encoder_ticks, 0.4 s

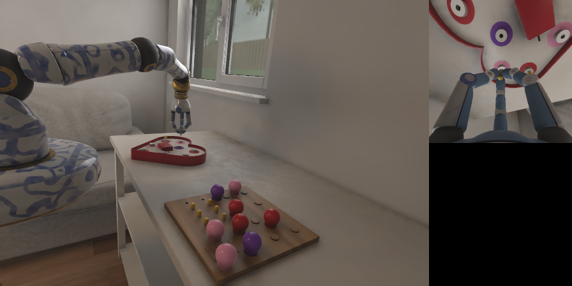R joints -24 73 54 47 -53 73 -69, 542 442 99, 5 6 -100, -65 76 1, 6, tips 0 -11 146, 9 6 147, -10 6 146. Torso joints 535. Camera 287 -603 352, 36 89 -27, 93 -36 8
1776,2874,2658,2582,1449,2883,1258,6,0,-11,146,9,6,147,-10,6,146,535

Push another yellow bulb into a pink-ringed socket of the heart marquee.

1700,2941,2648,2422,1450,2912,1211,0,-1,-1,141,-5,-3,138,2,0,140,535
